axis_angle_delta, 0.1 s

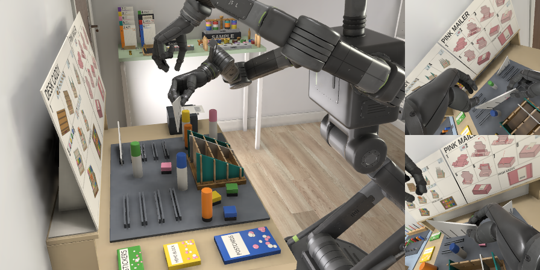R 547 -38 232, 30 82 -49, 94 -34 1, 0, tips 15 40 124, 23 54 125, 7 54 125, -10 42 56, -22 42 51. L 576 41 368, 0 0 -100, -97 25 0, 14, tips 15 -32 125, 23 -62 125, 6 -61 126, -10 -40 66, -21 -39 59. Base. Camera 693 1106 676, -17 -88 -44, -98 19 -2

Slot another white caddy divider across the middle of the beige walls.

right position: 0.0 0.0 0.0; thumb: 0.1 1.6 -0.7; index: -0.1 -0.8 -0.3; middle: -0.1 -0.6 -0.3; ring: 0.0 0.0 0.0; little: 0.0 0.0 0.0
left position: -0.1 -0.2 -1.1; rotation: -0.98 0.13 0.16 0.1; gripper: 1.4; thumb: 0.0 0.0 0.0; index: 0.0 0.0 0.0; middle: 0.0 0.0 0.0; ring: 0.0 0.0 0.0; little: 0.0 0.0 0.0
base: 0.0 0.0 0.0
